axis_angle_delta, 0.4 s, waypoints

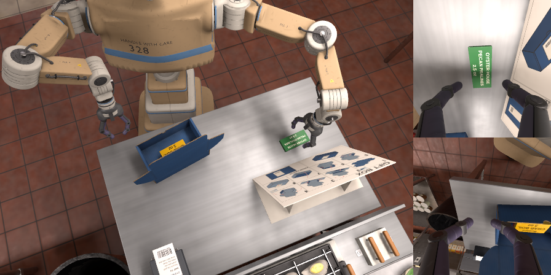R 351 -174 954, 43 4 -90, -34 93 -12, 32, tips 0 -25 146, 0 24 146. L 374 552 900, 6 -16 -99, 93 37 0, 75, tips 0 46 146, 0 -45 147. Base. Camera 759 135 2081, -32 3 -95, 5 100 1

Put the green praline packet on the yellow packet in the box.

right position: 0.0 0.0 0.0; rotation: 1.00 0.02 0.03 0.1; gripper: 3.1; thumb: 0.0 0.0 0.0; index: 0.0 0.0 0.0
left position: 0.0 -0.1 -3.5; rotation: -0.18 0.06 0.98 0.3; gripper: 7.5; thumb: 0.0 0.0 0.0; index: 0.0 0.0 0.0
base: 0.0 0.0 0.0
